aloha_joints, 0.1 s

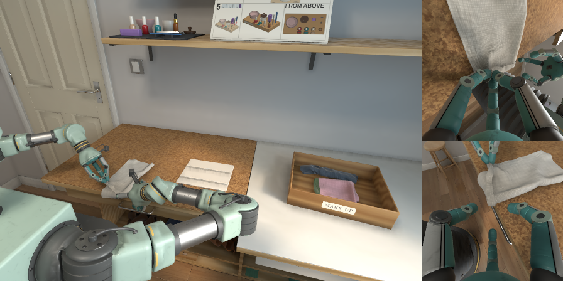R joints 76 47 -91 131 -141 42 -40, 437 -9 23, 31 76 -57, 69 -60 -41, 62, tips 0 -39 146, 34 19 147, -34 19 146. L joints 86 47 -87 92 -82 85 -57, 494 147 38, -16 -61 -78, 38 -76 52, 0, tips 0 6 148, 8 -6 150, -7 -3 148. Torso joints 222. Base. Camera -168 -502 666, 85 23 -47, 26 -97 1
[1.496, 0.826, -1.526, 1.605, -1.435, 1.476, -0.988, 0.00, 0.000, 0.006, 0.148, 0.008, -0.006, 0.150, -0.007, -0.003, 0.148, 1.325, 0.812, -1.596, 2.285, -2.452, 0.737, -0.704, 0.43, 0.000, -0.039, 0.146, 0.034, 0.019, 0.147, -0.034, 0.019, 0.146, 0.222, 0.000, 0.000, 0.000]

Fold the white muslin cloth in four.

[1.476, 0.857, -1.497, 1.656, -1.436, 1.435, -1.122, 0.06, 0.000, -0.010, 0.139, -0.013, 0.008, 0.136, 0.011, 0.006, 0.136, 1.325, 0.812, -1.596, 2.285, -2.453, 0.737, -0.703, 0.43, 0.000, -0.039, 0.146, 0.034, 0.020, 0.147, -0.034, 0.020, 0.146, 0.222, 0.000, 0.000, 0.000]
